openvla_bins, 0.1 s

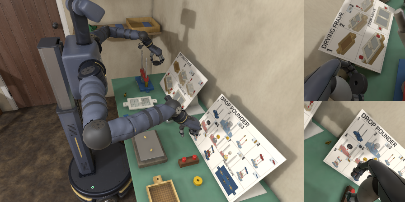R 176 158 920, -2 79 61, 96 -15 23, 40, tips 15 20 125, 24 75 126, 6 74 125, -10 40 66, -21 39 60. L 38 -305 1486, 5 68 74, -92 -25 29, 49, tips 15 -13 124, 24 -77 125, 6 -76 125, -10 -42 56, -22 -41 51. Base. Camera 837, 2 -79 -61

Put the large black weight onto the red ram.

128 128 128 128 128 128 107 128 128 128 128 128 128 128 128 128 128 128 128 128 128 128 115 127 116 129 125 126 91 128 128 128 128 128 128 128 128 128 128 128 128 128 128 128 128 128 128
